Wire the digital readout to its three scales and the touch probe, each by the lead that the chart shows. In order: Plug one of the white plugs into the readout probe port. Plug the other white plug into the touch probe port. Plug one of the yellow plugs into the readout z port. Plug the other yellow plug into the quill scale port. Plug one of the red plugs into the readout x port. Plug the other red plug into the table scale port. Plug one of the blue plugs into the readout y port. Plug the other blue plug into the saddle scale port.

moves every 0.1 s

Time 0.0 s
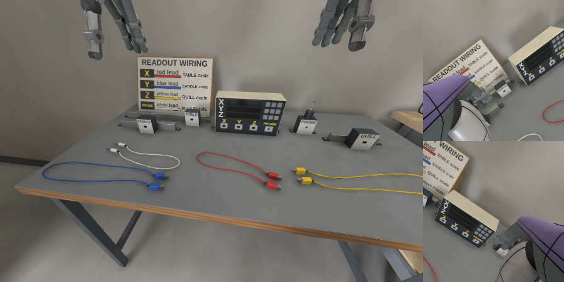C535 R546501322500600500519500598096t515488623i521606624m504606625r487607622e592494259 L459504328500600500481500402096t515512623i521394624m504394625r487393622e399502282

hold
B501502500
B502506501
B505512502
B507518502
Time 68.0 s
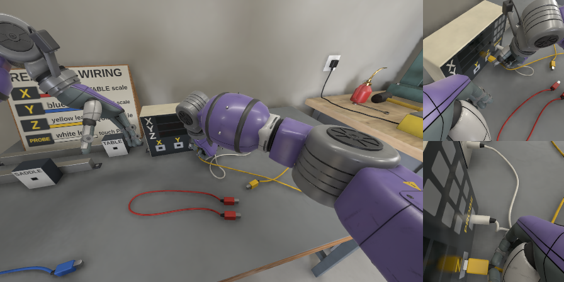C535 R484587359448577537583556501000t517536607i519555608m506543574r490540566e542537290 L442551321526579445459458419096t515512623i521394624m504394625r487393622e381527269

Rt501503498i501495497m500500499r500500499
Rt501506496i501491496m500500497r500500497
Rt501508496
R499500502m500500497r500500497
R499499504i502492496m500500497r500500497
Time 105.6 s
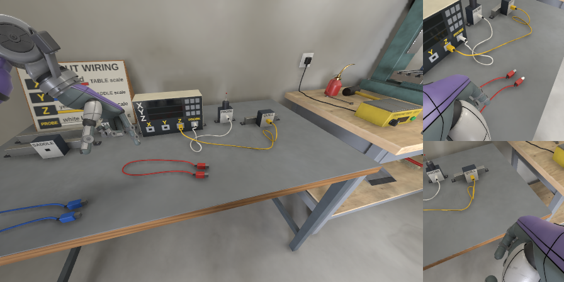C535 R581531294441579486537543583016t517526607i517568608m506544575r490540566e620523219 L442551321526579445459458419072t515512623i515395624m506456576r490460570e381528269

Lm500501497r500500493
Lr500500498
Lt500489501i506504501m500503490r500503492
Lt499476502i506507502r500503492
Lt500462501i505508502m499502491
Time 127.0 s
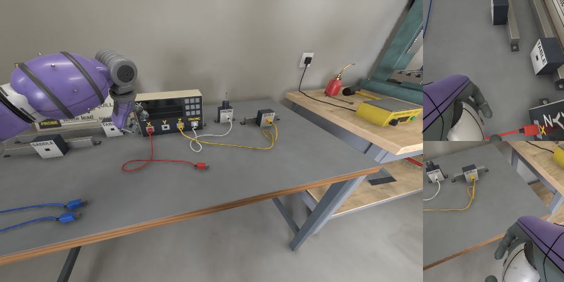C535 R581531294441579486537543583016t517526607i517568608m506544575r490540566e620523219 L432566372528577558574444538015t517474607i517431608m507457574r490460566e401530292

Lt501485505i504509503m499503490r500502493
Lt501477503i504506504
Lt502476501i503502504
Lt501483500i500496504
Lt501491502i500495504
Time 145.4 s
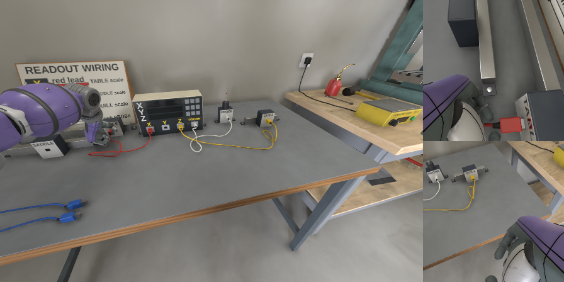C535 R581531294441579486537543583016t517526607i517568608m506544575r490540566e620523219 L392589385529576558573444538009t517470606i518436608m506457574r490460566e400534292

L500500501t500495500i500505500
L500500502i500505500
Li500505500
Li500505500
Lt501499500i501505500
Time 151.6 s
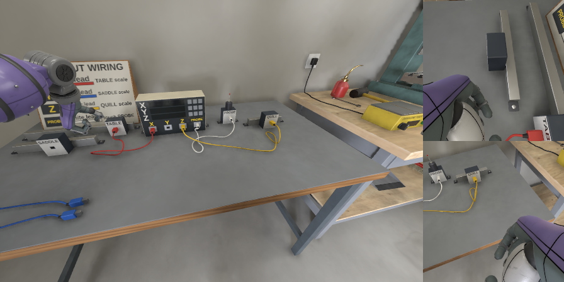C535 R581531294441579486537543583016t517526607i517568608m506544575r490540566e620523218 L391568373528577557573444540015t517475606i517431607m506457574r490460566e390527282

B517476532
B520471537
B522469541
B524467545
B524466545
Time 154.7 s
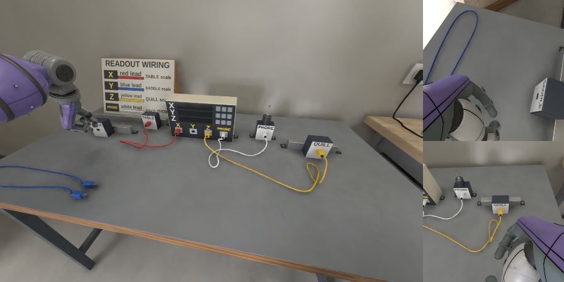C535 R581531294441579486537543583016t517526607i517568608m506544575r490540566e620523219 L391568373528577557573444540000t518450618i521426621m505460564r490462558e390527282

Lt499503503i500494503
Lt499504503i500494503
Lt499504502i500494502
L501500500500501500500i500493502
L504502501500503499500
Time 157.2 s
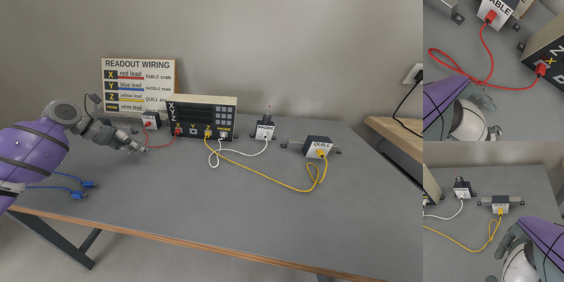C535 R581531294440579486537543583016t517526607i517568608m506544575r490540566e620523219 L438581352586547481518436426003t516455622i521413626m505460564r490462558e393567273

L485497481518510495500e498523475
L478498479519509497500e497521473
L474498478519507499500e497519472
L471498478518505501500e497516471
L468498476517504503500e496514470
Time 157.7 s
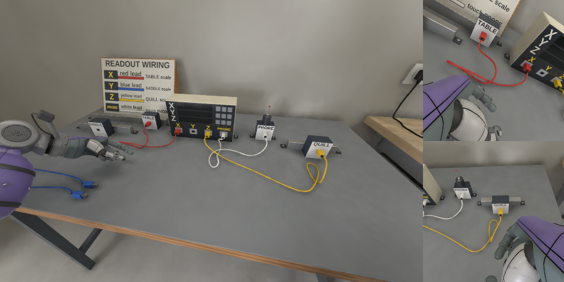C535 R581531294440579486537543583016t517526607i517568608m506544575r490540566e620523219 L426580342585550485506462408003t516455622i521413626m505460564r490462558e392578258

L467499475516502504500e496511470
L466499475516501506500e496509469
L466497475515501508500e496506470
L468497475513500509500e496503472
L469497475512500510500e497502473
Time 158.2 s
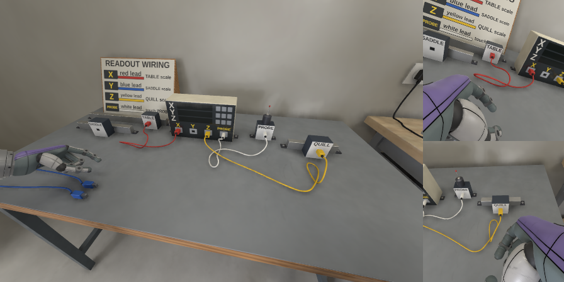C535 R581531294440579486537543583016t517526607i517568608m506544575r490540566e620523219 L406579327576564502508494400003t516455622i521413626m505460564r490462558e390583241

L471496476511500510500e497500475
L474495478509500510500e497499477
L477495480507499509500e497498480
L481496482506500508500e498498482
L485496485505500508500e499498485
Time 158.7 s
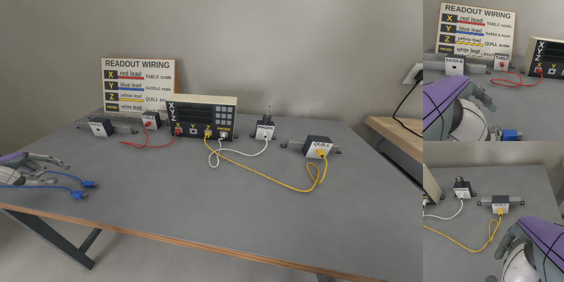C535 R581531294441579486537543583016t517526607i517568608m506544575r490540566e620523219 L392577317564576514508511401003t516455622i521413626m505460564r490462558e388582229

L487496488504500507500e499498488
L490497491503500505500e499498491
L494498494
L498499497500500501500
hold
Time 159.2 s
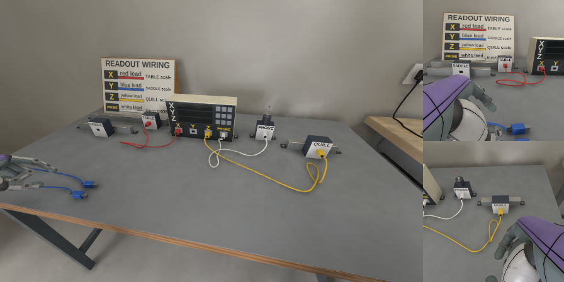C535 R581531294441579486537543583016t517526607i517568608m506544575r490540566e620523219 L389576313559579517507516401003t516455622i521413626m505460564r490462558e388582225

hold
L510502499
L520505497
L523510496
L522515496
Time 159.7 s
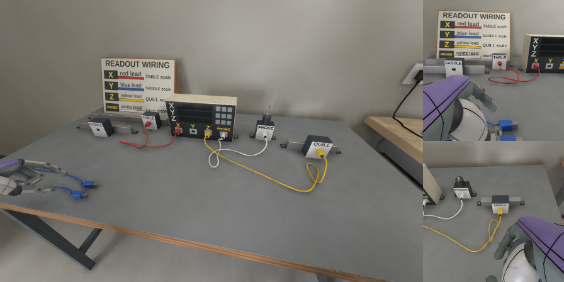C535 R581531294441579486537543583016t517526607i517568608m506544575r490540566e620523219 L396579312559579517507515401003t516455622i521413626m505460564r490462558e391585222

L517520497
L512523498
L507521499
L504519499
L501515500
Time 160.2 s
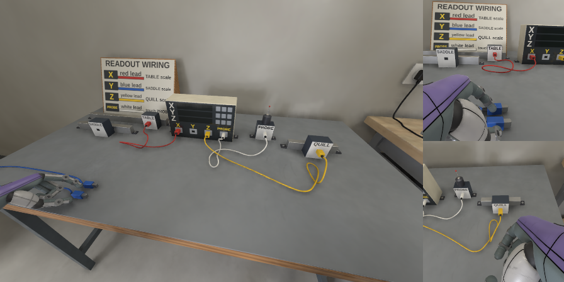C535 R581531294441579486537543583016t517526607i517568608m506544575r490540566e620523219 L401589311559579517507515401003t516455622i521413626m505460564r490462558e397590218

L500512500
L500506500
Lt500501501
Lt498502502
Lt497504502
Lt498502501i500507500
Lt498500500i500517501
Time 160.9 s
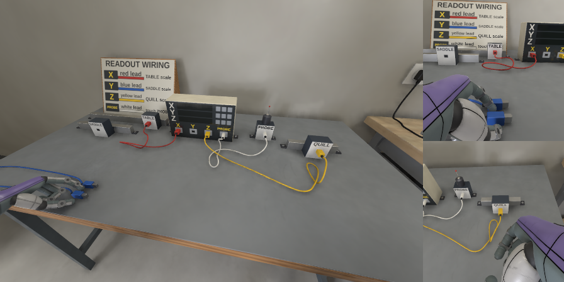C535 R581531294441579486537543583016t517526607i517568608m506544575r490540566e620523219 L401592311559579517507516401001t517453622i521415626m505460564r490462558e398591218

Lt500491494i500516500
Lt501486491i500515499
Lt501483488i500515498
Lt502483488i499518497
Lt503483490i499519497
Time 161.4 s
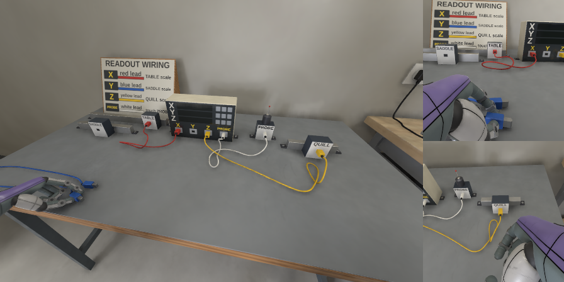C535 R581531294441579486537543583016t517526607i517568608m506544575r490540566e620523219 L401592311559579517507515401000t516448617i522425627m505460564r490462558e398591217

Lt506483491
Lt507482493
Lt509482493
Lt509482493
hold
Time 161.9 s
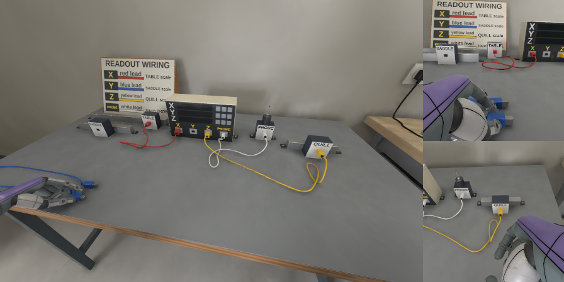C535 R581531294441579486537543583016t517526607i517568608m506544575r490540566e620523219 L401592311559579517507515401000t520447621i522424628m505460564r490462558e398591217

hold
hold
hold
L500493500
L500484500
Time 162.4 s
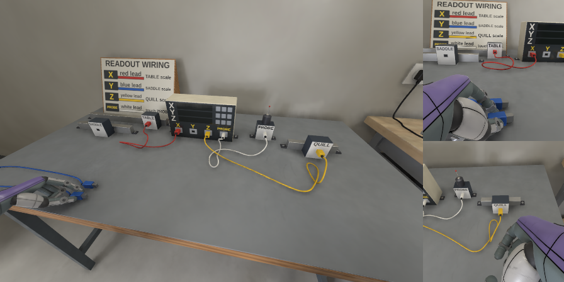C535 R581531294441579486537543583016t517526607i517568608m506544575r490540566e620523219 L401591311559579517507515401000t522447621i522424628m505460564r490462558e398590218

L500477500
L500472500
L500469500
L500469500
L500472500
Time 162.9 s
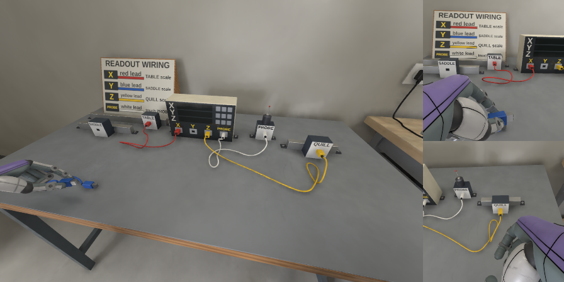C535 R581531294441579486537543583016t517526607i517568608m506544575r490540566e620523219 L401576311559579517507515401000t523447621i522424628m505460564r490462558e391585221

L501477500
L500487500
hold
hold
hold
B500499496
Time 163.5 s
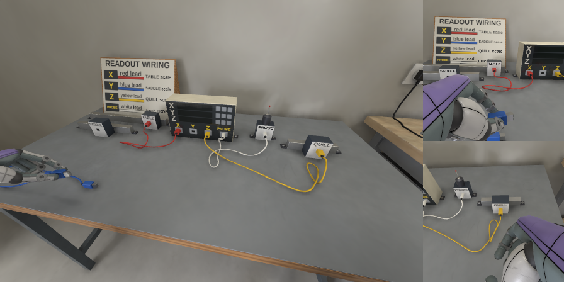C535 R581531294441579486537543583016t517526607i517568608m506544575r490540566e620523219 L401570311559579517507515401000t523447621i522424628m505460564r490462558e389582223

B501495485
B503489470
B504483455
B505479444
B505476435
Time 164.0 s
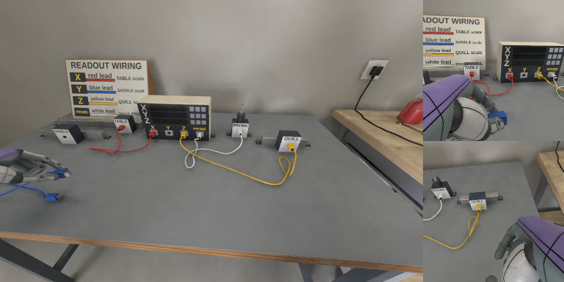C535 R581531294441579486537543582016t517526607i517568608m506544575r490540566e620523219 L401570311559579517507515401000t523447621i522424628m505460564r490462558e389582223

B505475431
B505475432
B505477436
B504479443
B503483454
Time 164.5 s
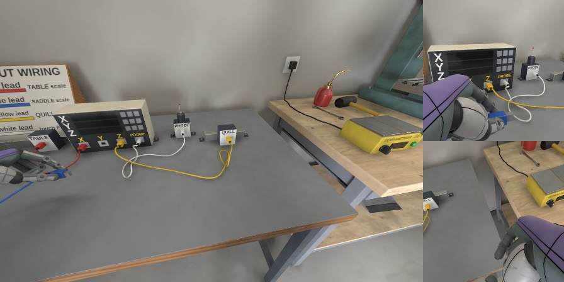C535 R581531294440579486537543583016t517526607i517568608m506544575r490540566e622523216 L401570311559579516507515401000t523447621i522424628m505460564r490462558e390582225

L500500500501500500500 B502489470
L499500500 B501495485
hold
hold
hold
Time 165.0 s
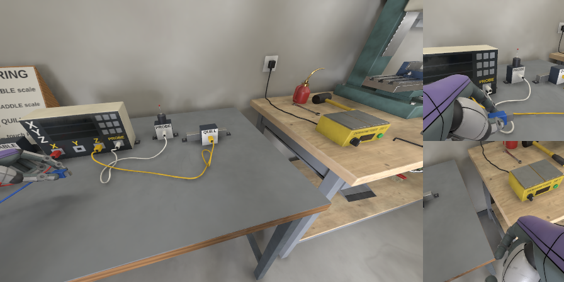C535 R581531294440579486537543583016t517526607i517568608m506544575r490540566e620523219 L402570311559579517507516402000t523447621i522424628m505460564r490462558e389583223

hold
L500500500498497500500
L500500500495494500500
L500499501493492500500
L499499501492490500500
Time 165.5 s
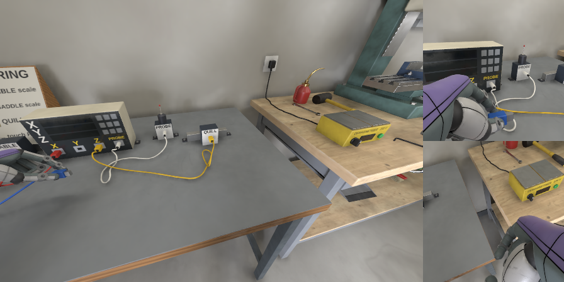C535 R581531294441579486537543583016t517526607i517568608m506544575r490540566e620523219 L401570311558580516515510402000t523447621i522424628m505460564r490462558e388581222

L499500501490488500500
L498500502489486499500
L497500504488485498500
L497501504488486497500
L496501504489486497500
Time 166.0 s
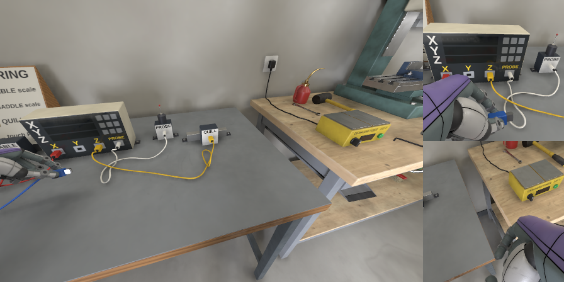C535 R581531294441579486537543583016t517526607i517568608m506544575r490540566e620523219 L400570313556582514539489409000t523447621i522424628m505460564r490462558e383575224

L495500505490486496500
L495500506490486495500
L495501506489486495500
L494502506489485494500
L493501507491485494500
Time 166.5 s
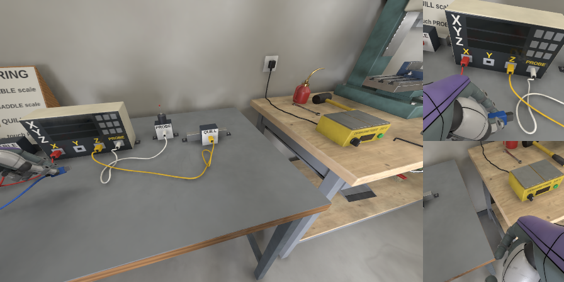C535 R581531294441579486537543583016t517526607i517568608m506544575r490540566e620523219 L397570316560579514560467427000t523447621i522424628m505460564r490462558e379568229

L493501507491486493500
L493502508491486492500
L493503508492486492500
L492502508493485492500
L492502508493486491500
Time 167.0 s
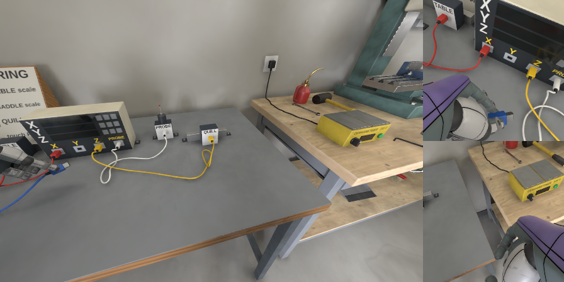C535 R581531294441579486537543583016t517526607i517568608m506544575r490540566e620523219 L394571320567572519570448452000t523447621i522424628m505460564r490462558e376562233

L492503509493486490500
L492503509494486490500
L492504509495486490500
L492504509496485490500
L493504510496485490500
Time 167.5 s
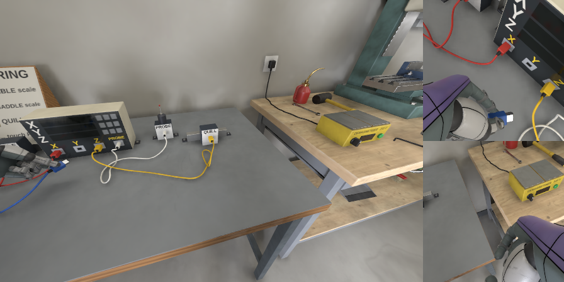C535 R581531294441579486537543583016t517526607i517568608m506544575r490540566e620523219 L390573325573562529568431475000t523447621i522424628m505460564r490462558e375560237

L493505510496486489500
L492505510497486489500
L493505510498485488500
L493505510499485488500
L494506511500486489500
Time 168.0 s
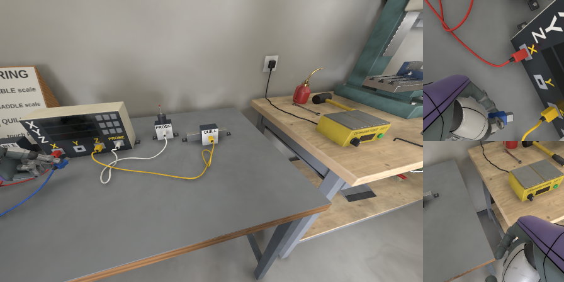C535 R581531294441579486537543583016t517526607i517568608m506544575r490540566e620523219 L386575332574546549554416499000t523447621i522424628m505460564r490462558e376560239

L494506511500486489500
L494507511501485488500
L494507511502485488500
L496507510502487490500
L497507510502489491500
